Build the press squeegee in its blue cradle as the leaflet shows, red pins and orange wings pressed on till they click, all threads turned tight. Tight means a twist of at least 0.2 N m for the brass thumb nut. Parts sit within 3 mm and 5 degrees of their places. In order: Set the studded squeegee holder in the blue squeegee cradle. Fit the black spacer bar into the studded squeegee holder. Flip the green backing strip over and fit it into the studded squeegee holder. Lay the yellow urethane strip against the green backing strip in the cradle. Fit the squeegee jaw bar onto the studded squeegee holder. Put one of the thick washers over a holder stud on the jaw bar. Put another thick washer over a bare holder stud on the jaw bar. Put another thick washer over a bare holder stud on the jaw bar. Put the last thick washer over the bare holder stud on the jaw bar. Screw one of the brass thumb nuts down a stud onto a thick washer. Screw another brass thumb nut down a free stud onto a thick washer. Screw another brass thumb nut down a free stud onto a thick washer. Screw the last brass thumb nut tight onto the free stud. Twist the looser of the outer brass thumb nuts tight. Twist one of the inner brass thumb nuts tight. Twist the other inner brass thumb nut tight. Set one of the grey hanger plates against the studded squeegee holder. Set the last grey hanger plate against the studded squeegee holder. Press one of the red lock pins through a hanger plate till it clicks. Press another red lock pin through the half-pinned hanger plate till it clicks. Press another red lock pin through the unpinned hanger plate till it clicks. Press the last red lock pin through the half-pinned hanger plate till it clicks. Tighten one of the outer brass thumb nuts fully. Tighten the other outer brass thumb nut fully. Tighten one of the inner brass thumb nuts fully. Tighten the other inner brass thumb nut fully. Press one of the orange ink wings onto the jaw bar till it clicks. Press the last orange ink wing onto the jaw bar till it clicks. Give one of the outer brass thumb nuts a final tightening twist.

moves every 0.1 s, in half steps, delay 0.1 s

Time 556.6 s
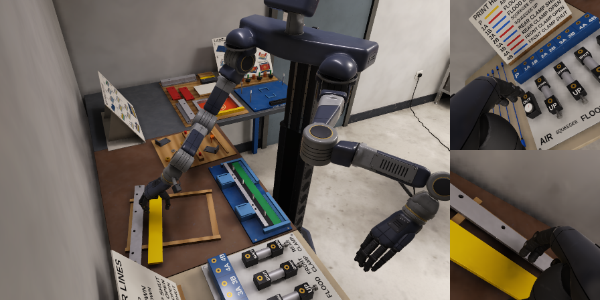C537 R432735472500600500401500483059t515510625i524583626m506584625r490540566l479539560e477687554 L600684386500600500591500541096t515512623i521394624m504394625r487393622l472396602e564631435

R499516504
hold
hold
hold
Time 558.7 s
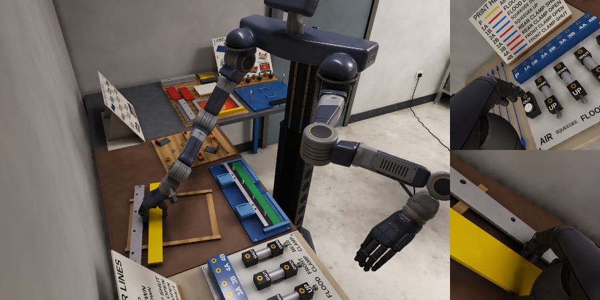C537 R431746472500600500401500484049t515517625i524581626m506581625r490540566l479539560e478687553 L600684386500600500591500541096t515512623i521394624m504394625r487393622l472396602e564631435

Ri500498500m500498500
Rt500509498i500494499m500494499r500500498l500500498
Rt501516497i499491499m500491498r500500497l501500497
hold
Rt501517496i499491499m500491498r500500497l501501497
Rr500500497
Rl500500498
Rt501517497r500500497l500500498
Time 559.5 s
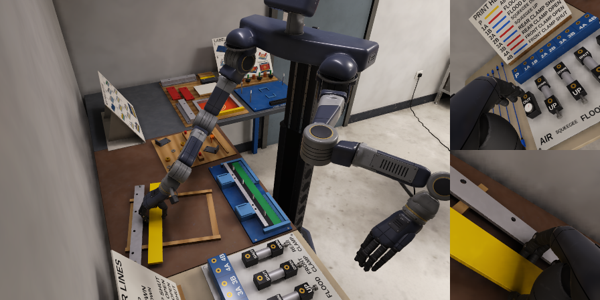C537 R431746472500600500401500484045t515519624i524579625m507579625r490540562l479540556e478687553 L600684386500600500591500541096t515512623i521394624m504394625r487393622l472396602e564631435

hold
Rr500501497l500501498
hold
R500496503
Rr499501499l500501498
hold
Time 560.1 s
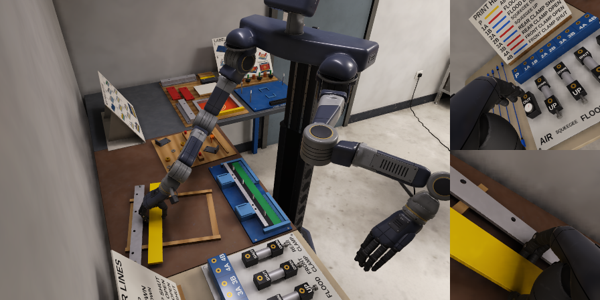C537 R431746472500600500401500484045t515519624i524579625m507579625r491541557l479541553e478687553 L600684386500600500591500541096t515512623i521394624m504394625r487393622l472396602e564631435

hold
R503480506r500501499
R510464507
R532460516500498503500
R558466526500496503500e517520532
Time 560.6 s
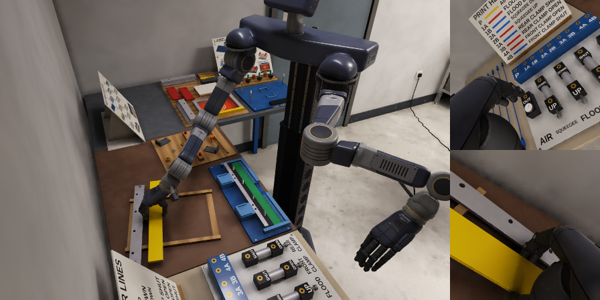C537 R432742472500600500401500484045t515519624i524579625m507579625r490542556l478542551e478688554 L600684386500600500591500541096t515512623i521394624m504394625r487393622l472396602e564631435

R579472532499494504500
R589476535499494504500
R595482538499494504500
R595484538500494506500
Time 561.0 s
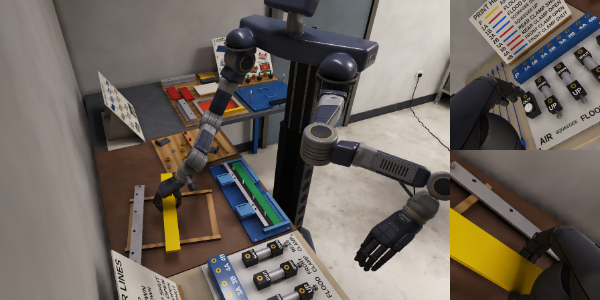C537 R447736478497600499402497480045t515519624i524579625m507579625r490542556l478542551e486694563 L600684386500600500591500541096t515512623i521394624m504394625r487393622l472396602e564631435

R595486538500494506500
R595488538499494504500
R594490540499494504500
R594492540499494504500
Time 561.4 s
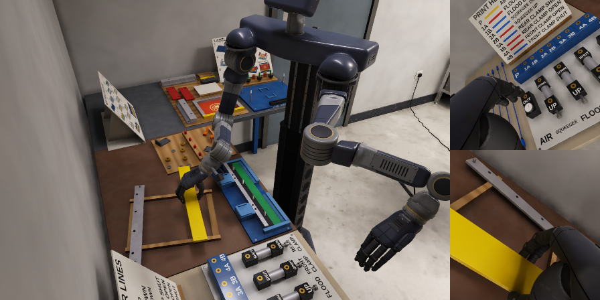C537 R468733486493600498403492476045t515519624i524579625m507579625r490542556l478542551e499700572 L600684386500600501591500541096t515512623i521394624m504394625r487393622l472396602e564631435

R597494539499494504500
R597494539497494506500
R595496538497492506500
R595498538499492504500e558494540
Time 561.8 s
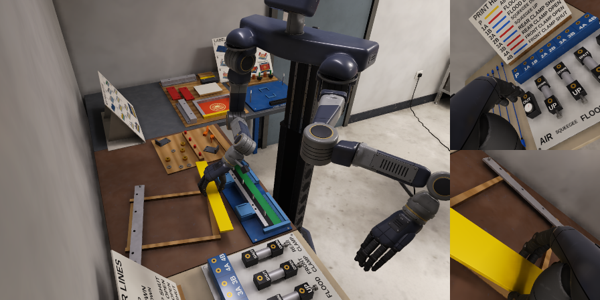C537 R489732494489599496405488471045t515519624i524579625m507579625r490542556l478542551e514702581 L600684386500600501591500541096t515512623i521394624m504394625r487393622l472396602e564631435

R595498538499494504500e548492536
R594500540499494504500
R597504539499494504500
R595506538499494504500
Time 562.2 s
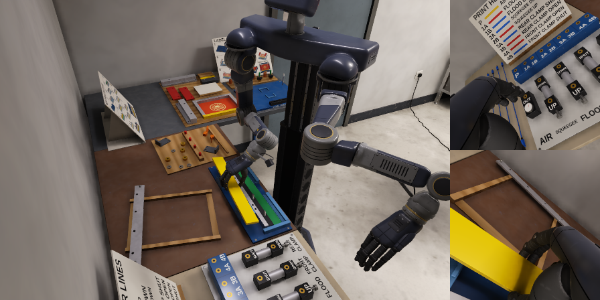C537 R510732502485599494407484466045t515519624i524579625m507579625r490542556l478542551e526700590 L600684386500600501591500541096t515512623i521394624m504394625r487393622l472396602e564631435

R587510536499494504500
R572516531499496504500
R546524521499498501500
R522528512500498500500
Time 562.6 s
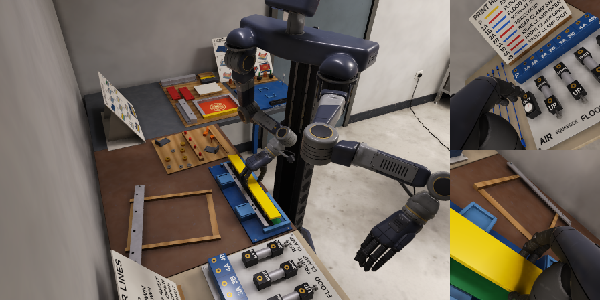C537 R529734509481598492409480463045t515519624i524579625m507579625r490542556l478542551e529699594 L600684386500600500591500541096t515512623i521394624m504394625r487393622l472396602e564631435

R507518507
hold
R500500503
hold
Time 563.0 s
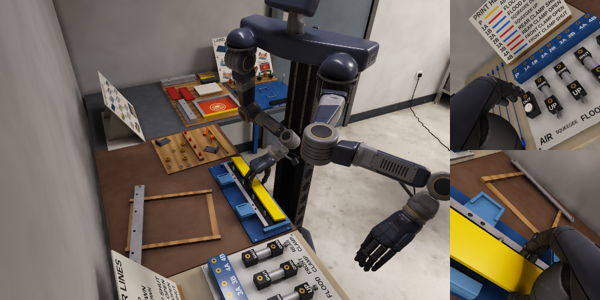C537 R532738510481598492410480462045t515519624i524579625m507579625r490542556l478542551e529698594 L600684386500600500591500541096t515512623i521394624m504394625r487393622l472396602e564631435

hold
R497502506
R496504507
R497506506501500499500
